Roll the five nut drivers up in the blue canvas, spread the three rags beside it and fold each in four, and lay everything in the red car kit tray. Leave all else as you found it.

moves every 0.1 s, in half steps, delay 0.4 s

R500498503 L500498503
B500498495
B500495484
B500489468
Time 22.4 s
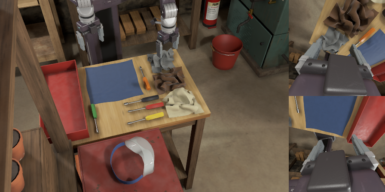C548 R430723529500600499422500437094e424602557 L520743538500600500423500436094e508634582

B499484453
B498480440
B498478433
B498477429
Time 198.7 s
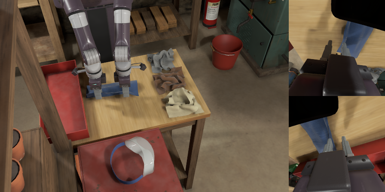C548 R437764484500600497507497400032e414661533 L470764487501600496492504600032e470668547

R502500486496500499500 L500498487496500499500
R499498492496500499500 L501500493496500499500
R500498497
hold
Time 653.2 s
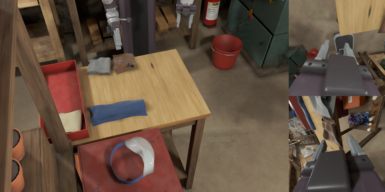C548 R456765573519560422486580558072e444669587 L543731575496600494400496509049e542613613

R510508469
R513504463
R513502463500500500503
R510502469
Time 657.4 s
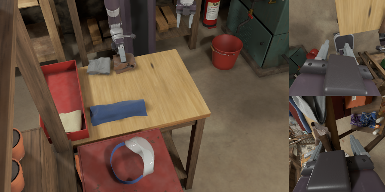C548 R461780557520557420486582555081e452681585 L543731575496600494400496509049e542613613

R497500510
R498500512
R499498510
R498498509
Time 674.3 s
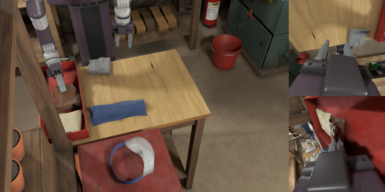C548 R395761488532556424478583551006e375660541 L467731537496600494401496510049e466613575

R496510520510510503500
R499504510506506502500
hold
hold
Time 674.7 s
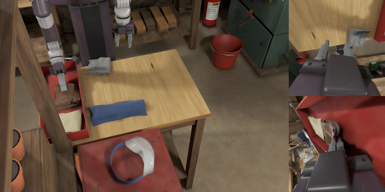C548 R394766494521565427482576563006e380660542 L467731537496600494401496510049e466613575

R499498502
hold
hold
R499498502
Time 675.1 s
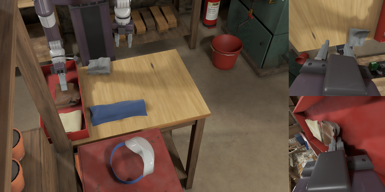C548 R393767496517568429483573566006e383659543 L467731537496600494401496510049e466613575

hold
hold
R500498500
hold
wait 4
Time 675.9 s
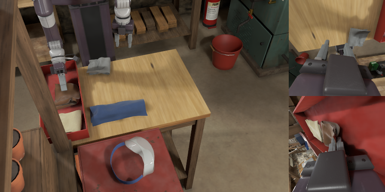C548 R393767496518568429483573566006e382659543 L467731537496600494401496510049e466613575

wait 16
R500498503500500500516
R500496503
R500492503
R499492504502500501500
R497494510504500501500
R497498513504500501500
R497498513504500501500
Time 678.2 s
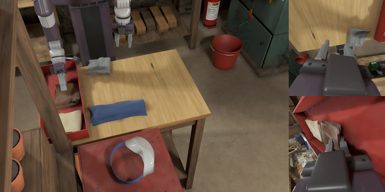C548 R393767496518568429483573566022e382659543 L467731537496600494401496510049e466613575

R498498514504500501500
R498498514504500501500
R497498513504500501500
R497498513504500501500
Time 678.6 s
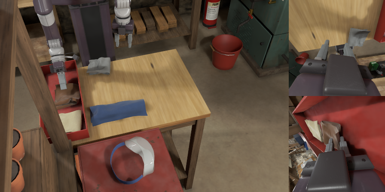C548 R393766497517570431483572568022e382657543 L467731537496600494401496510049e466613575

R496498515504500501500
R497498513504500501500
R497496513506500502500
R498496514506500502500
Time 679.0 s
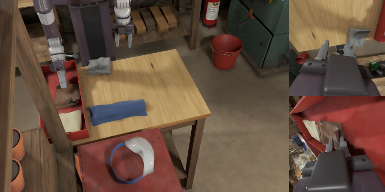C548 R392766500516572433482569570022e382655543 L467731537496600494401496510049e466613575

R498496514504500501500
R497496513506500500500
R497498513506500500500
R497498513506500502500
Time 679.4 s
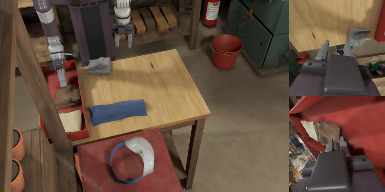C548 R391766503516575436482566573022e382654543 L467731537496600494401496510049e466613575

R496496515506500502500
R497494513
R497494513503500500500
R498494512504500501500
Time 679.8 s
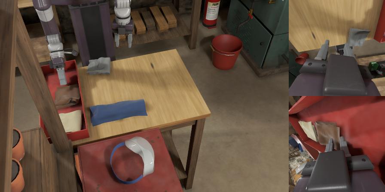C548 R391766505515578439481563575022e382652544 L467731537496600494401496510049e466613575

R497494513
R498492512502500501500
R498490509
R499488507
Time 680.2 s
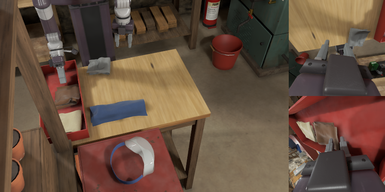C548 R390765508515580441481561577022e381650544 L467731537496600494401496510049e466613575

R499488507
R499488507500500500503
R499488507
R499488504
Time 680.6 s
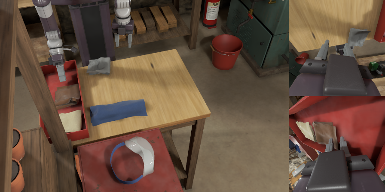C548 R390764510514581443480559578022e381648545 L467731537496600494401496510049e466613575

R499488504
R499486504
R499486504
R499488504
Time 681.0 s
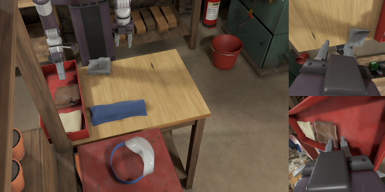C548 R389761511514581443480559578025e381646545 L467731537496600494401496510049e466613575

R500488503
R500488503
R502488504
R499486504
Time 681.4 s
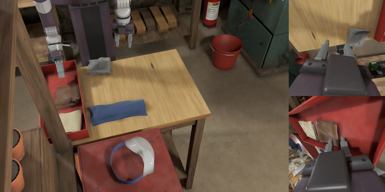C548 R389759511514581443480559578025e381643546 L467731537496600494401496510049e466613575

R499486504
R500488503
R500488503
R500486503500500500503
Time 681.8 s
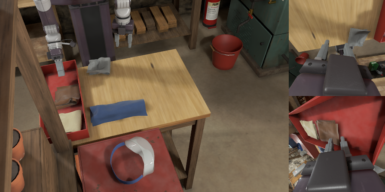C548 R389757512514581443480559578025e381641547 L467731537496600494401496510049e466613575

R500486503
R500486503
R499486504
R499488504
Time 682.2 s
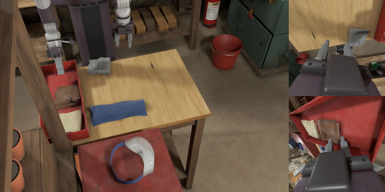C548 R389754512514581443480559578025e381638548 L467731537496600494401496510049e466613575

R500488503
R500488503
R502486504498500499500
R502486504
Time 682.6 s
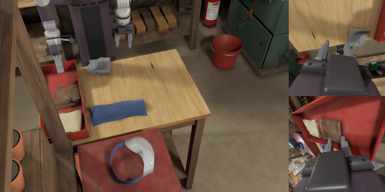C548 R389751513514581443480559578028e381636549 L467731537496600494401496510049e466613575

R500488503
R500488503
R500486503497500500500
R502486504
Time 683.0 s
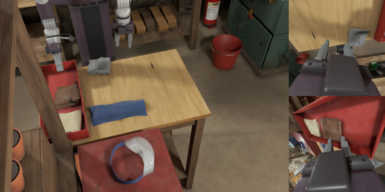C548 R389749513514581443481559578028e380633550 L467731537496600494401496510049e466613575

R502488504
R502486501
R500486503
R502488504498500499500
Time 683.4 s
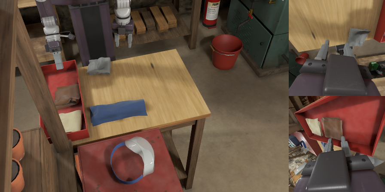C548 R389747513514580442481560578028e380631551 L467731537496600494401496510049e466613575

R500488503
R502486501
R502486501
R502488504497500500500
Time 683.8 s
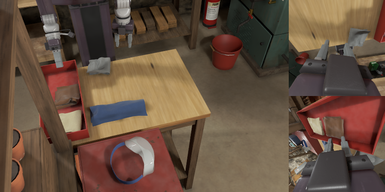C548 R389744514514580441481560577028e381629552 L467731537496600494401496510049e466613575

hold
R500496503500500500500
hold
hold
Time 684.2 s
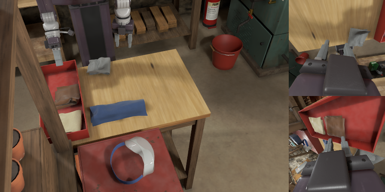C548 R390742514515579441481561577028e381627553 L467731537496600494401496510049e466613575

B500501500
B497508500
B493520500
B489533500
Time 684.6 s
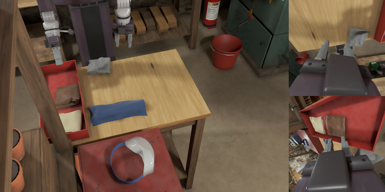C548 R390741514515579440481561577028e381626554 L467731537496600494401496510049e466613575

B486544500
B484552500
B482557500
B481559500
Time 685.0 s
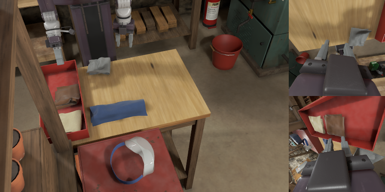C548 R392741515515579441481561577028e384626556 L469731539496600494401497510049e469613577

B481557500
B483552500
B486543500
B489534500
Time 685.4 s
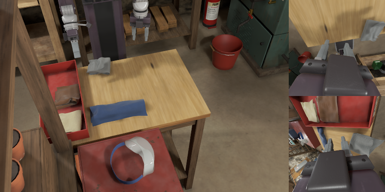C548 R413741528515579440481561577028e403626568 L489731551496600494401496510049e489613589

B493521500
hold
hold
hold
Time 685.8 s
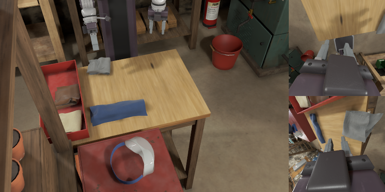C548 R433740541515579440481561576028e423626580 L510731564495600494401496510049e508613601

hold
hold
hold
hold
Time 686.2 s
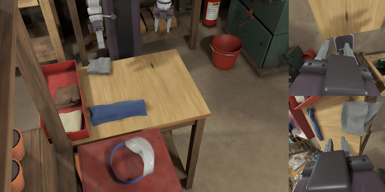C548 R437741543515579440481561577028e427626583 L514731567496600494401496510049e513614604

hold
R497500503500500500512
R492504522496500499500
R488510542491500498520
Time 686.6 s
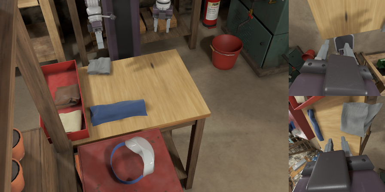C548 R437741543515579440481561577028e428626583 L514731567496600494401496510049e513613604

R485518558490500497500
R481526565487500497510
R481532563486500498500
R483536554484500497510
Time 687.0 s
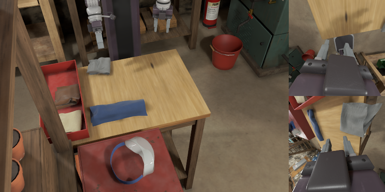C548 R436741545515578440481562576040e427627583 L514731567496600494401496510049e513613604

R484544541485500496500
R487552534487500497510
R489556525487500497500
R492560519487500497500
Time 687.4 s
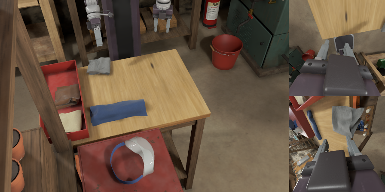C548 R433747558517572433482569570060e426638582 L514731567496600494401496510049e513613604

R495560512490500497500
R499556504491500498500
R501546498491500498500
R504534493490500497503
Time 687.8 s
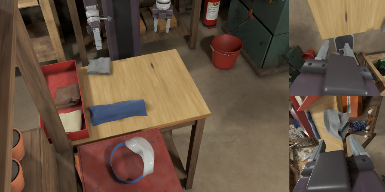C548 R430758565519564426484577562080e422658581 L514731567496600494401496510049e513613604

R508518472485500496500
R512504455480500496500
R514496446480500496500
R513494451483500496500
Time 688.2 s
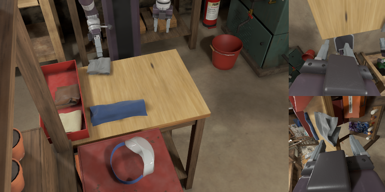C548 R429770566520558421486581556080e420675583 L514731567496600494401496510049e513613604

R507494470
R502496491
hold
hold
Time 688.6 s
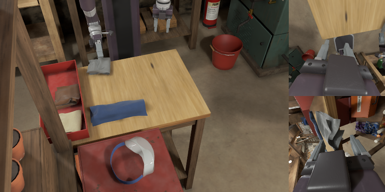C548 R432772557522546414489589545083e421682583 L514731567496600494401496510049e513613604

R500500503
R500504503
R499508502
R500510500
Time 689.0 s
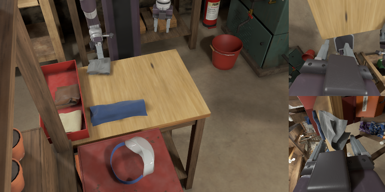C548 R433772553522543412490590541083e422682583 L514731567496600494401496510049e513613604

R502510501
R500510503
R500510503
R500510503
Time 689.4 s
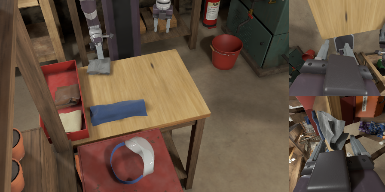C548 R432773553522543412490590541083e422683583 L514731567496600494401496510049e513613604

R499510502
R499510502
R500510503
R502508501
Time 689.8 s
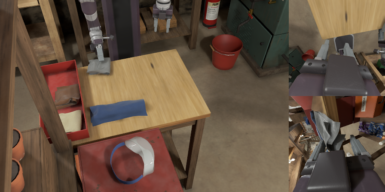C548 R433776553522543412490590541083e422686584 L514731567496600494401496510049e513613604

R502508501
R500508500
R499508502
R500506503
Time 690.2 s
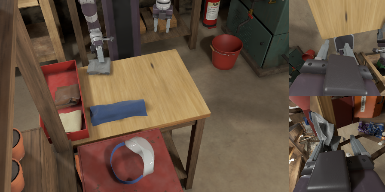C548 R433778553522543412490590541083e422688584 L514731567496600494401496510049e513613604

R500502503
R500500503
hold
hold
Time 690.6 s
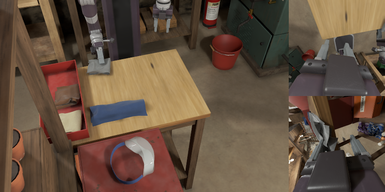C548 R433780553522543412490590541083e422690585 L514731567496600494401496510049e513613604

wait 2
R499498504
R498498509
R497498513
R496498515
R496500515
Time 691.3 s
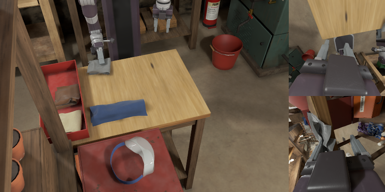C548 R433781553522543412490590541083e422690585 L514731567496600494401496510049e513613604

R498500514
R498498512
R499498510
hold
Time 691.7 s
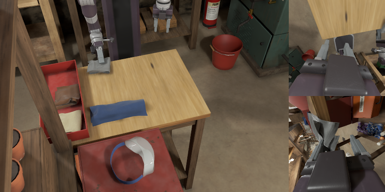C548 R432781555522543412490590541083e421691586 L514731567496600494401496510049e513613604

hold
hold
hold
hold
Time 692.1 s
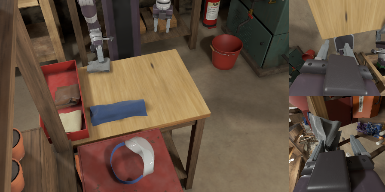C548 R431781557522543412490590541083e421692586 L514731567496600494401496510049e513613604

R499494502491500498506
R500492500483500496511
R500490500481500494500
R501490498483500496500
R502490491487500497500
R504492483493500499500
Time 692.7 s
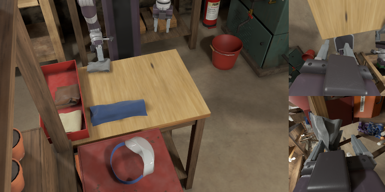C548 R431780557522539411491592538094e420693587 L514731567496600494401496510049e513613604

R508494472496500499500
R510496467496500499500
R509496468
R505498475
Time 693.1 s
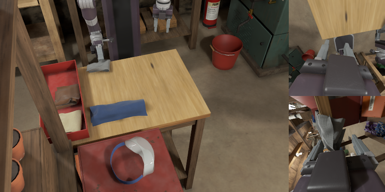C548 R432779556523528407493596527094e420697589 L514731567496600494401496510049e513613604

R503498487
hold
hold
hold
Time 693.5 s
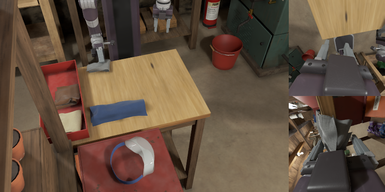C548 R434778549524526406494597525094e422697588 L514731567496600494401496510049e513613604

hold
hold
R500494503
R500488503
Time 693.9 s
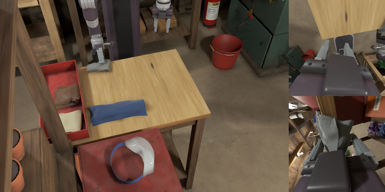C548 R434778547523526406494597525094e422696587 L514731567496600494401496510049e513613604

R500486503
R499488504
R498488506
R497490510498500499496
R497492513
R497494516500500500496
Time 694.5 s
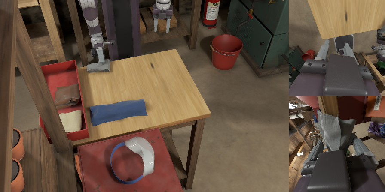C548 R434776548523526406494596526094e422695587 L514731567496600494401496510049e513613604

R497492516
R497492516499500502496
R497492513
R497492513500500500495
